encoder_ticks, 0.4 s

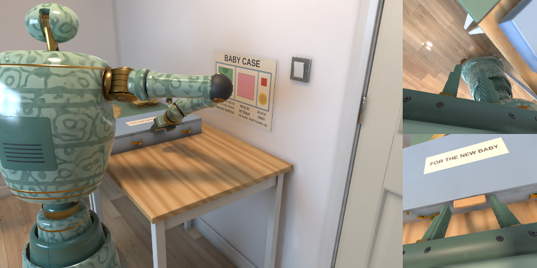R joints 72 95 -95 136 -140 15 21, 414 -278 87, 59 52 -61, 66 -75 -1, 72. L joints 104 57 -88 142 120 -102 100, 363 183 161, 9 -10 -99, -29 -95 7, 30. Torso joints 237. Base. Camera -946 -601 592, 93 9 -36, 10 -100 0
2866,3125,965,3595,455,2217,2282,72,3230,2699,1041,3667,3410,883,3190,30,237,0,0,2048

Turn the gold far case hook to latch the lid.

2830,3161,1030,3612,613,2255,2128,72,3229,2699,1041,3667,3410,883,3190,30,237,0,0,2048
